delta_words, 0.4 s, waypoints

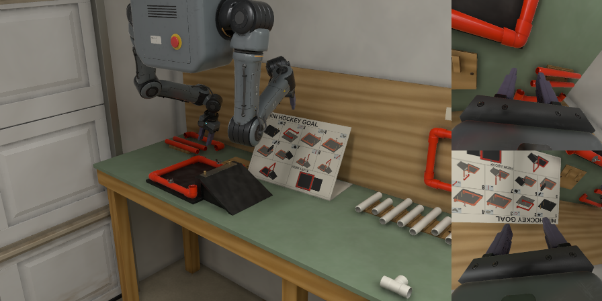R 211 516 1839, 18 83 53, -95 0 33, 64. L -131 768 2164, -27 93 24, -75 -36 56, 41. Base. Camera 873, -1 36 93, 100 4 0

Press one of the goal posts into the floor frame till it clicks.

R right 0 L left 12 down 4 away 23 tipaway 9 ccw 27 tipright 6 B500500500
